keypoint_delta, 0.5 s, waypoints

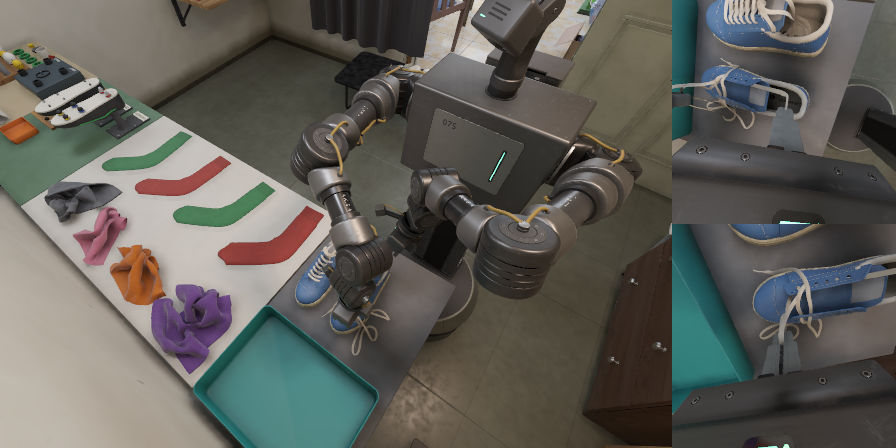R 14 797 264, 3 100 4, 58 -5 81, 2. L 108 780 427, -36 93 -5, 57 26 78, 0. Base. Camera 920, -4 83 56, 100 4 0

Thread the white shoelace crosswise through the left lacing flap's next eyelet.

R531510512537494552531486544 L500500500503501503497499496 B500500500
